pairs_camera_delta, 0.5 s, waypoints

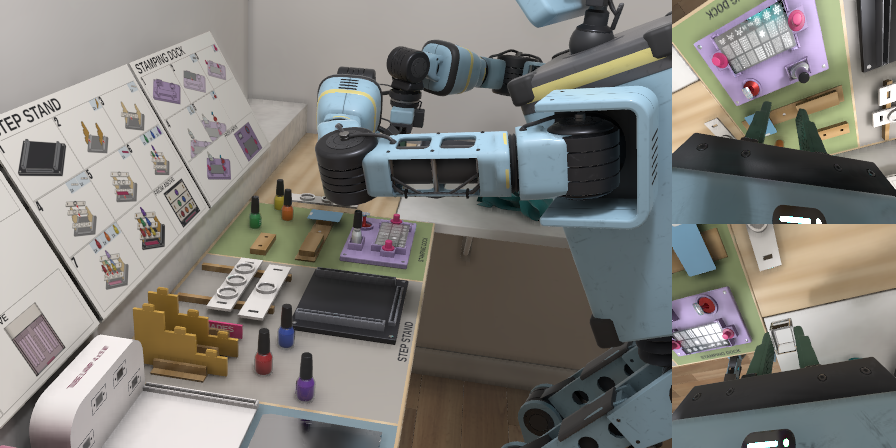R 143 -148 1630, -5 92 39, 18 -37 91, 28. L 26 -70 1453, -5 91 41, -73 24 -64, 36. Base. Camera 622, 5 -92 -39

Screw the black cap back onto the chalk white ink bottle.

R: position x=+0 y=+0 z=+0 grip=-6 | L: position x=+14 y=+13 z=-28 rotation rx=+2.6 ry=-49.4 rz=-22.1 | base forward=+0 left=+0 turn_left=+0.0
